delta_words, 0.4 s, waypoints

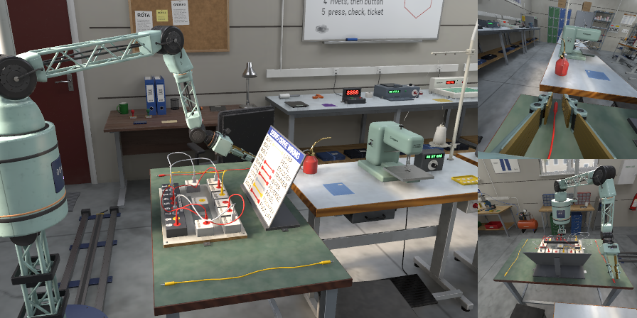R 80 704 1968, 85 49 19, 22 0 -98, 27. Base. Camera 1556, 0 34 94, 100 0 0

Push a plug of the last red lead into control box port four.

R down 2 near 1 tipaway 0 B500500500
